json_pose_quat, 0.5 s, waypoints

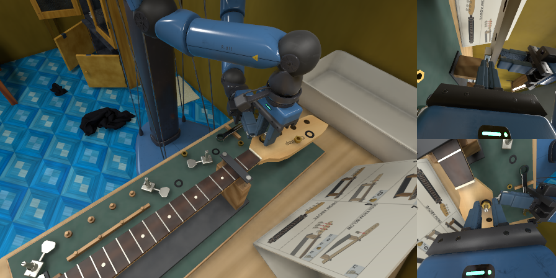R 530 -88 163, 0 0 -100, -98 21 0, 26. L 486 -76 124, 85 -52 -1, 1 0 100, 4. Base. Camera 697 -456 605, -44 44 -78, 66 75 6
{"right": {"position": [0.530, -0.088, 0.163], "rotation": [0.000, 0.628, -0.778, -0.003], "gripper": 0.026}, "left": {"position": [0.486, -0.076, 0.124], "rotation": [0.615, 0.619, 0.347, 0.344], "gripper": 0.004}, "base": [0.000, 0.000, 0.000]}

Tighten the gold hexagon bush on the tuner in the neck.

{"right": {"position": [0.530, -0.088, 0.164], "rotation": [-0.002, 0.697, -0.717, 0.000], "gripper": 0.000}, "left": {"position": [0.486, -0.076, 0.126], "rotation": [0.611, 0.623, 0.348, 0.344], "gripper": 0.000}}
